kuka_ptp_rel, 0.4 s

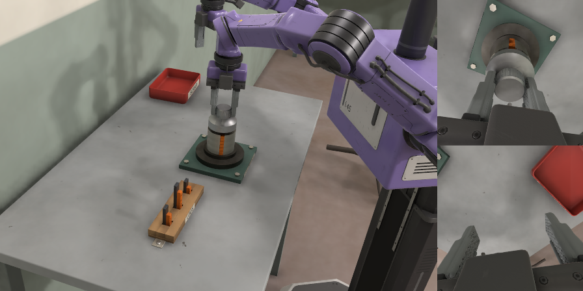R joints 147 90 54 110 -28 -140 49, 403 -448 208, 0 0 -100, 44 -90 -1, 94. L joints 128 -17 62 72 -16 -85 170, 415 -165 155, 0 0 -100, 96 -27 0, 40. Torso joints 727. Base. Camera 674 861 722, -20 -82 -54, -98 19 7

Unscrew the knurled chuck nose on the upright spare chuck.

R: PTP_REL {A1 -0.03, A2 -0.07, A3 -0.02, A4 -0.05, A5 -0.04, A6 0.09, A7 -0.07}
L: PTP_REL {A1 -0.04, A2 -0.03, A3 -0.02, A4 -0.10, A5 0.03, A6 -0.06, A7 0.01}
L: GRIP(53.1)
